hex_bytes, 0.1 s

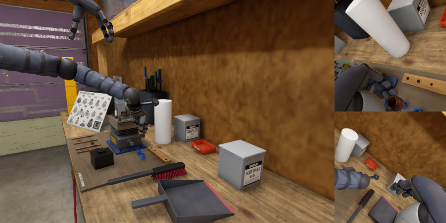R -255 -92 683, 0 100 0, 85 0 53, 96, tips 15 -12 123, 21 106 124, 4 106 125, -13 107 122, -28 104 102. L -121 322 922, -1 100 0, -16 0 -99, 16, tips 15 -31 125, 24 -62 126, 7 -63 125, -10 -42 56, -22 -42 51. Base. Camera 482, 0 23 97, 100 -1 0

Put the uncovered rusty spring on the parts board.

80080080080080080000080080080080080080080080080080080080080080080088C87B8EB801805823FE07FF7F27FF8008008008008008008057F17EF800800800800800800
